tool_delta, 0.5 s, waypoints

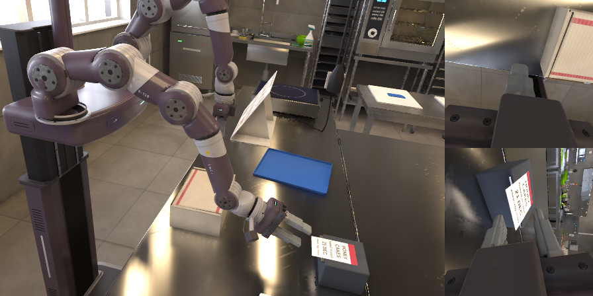R 266 590 682, 91 36 -20, 35 -93 -8, 40. L 39 498 1088, 0 100 1, -24 0 -97, 0. Base. Camera 691, 4 46 89, 100 -9 0

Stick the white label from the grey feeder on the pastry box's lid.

R499500536493500500460 L499500500500500500500 B500500500
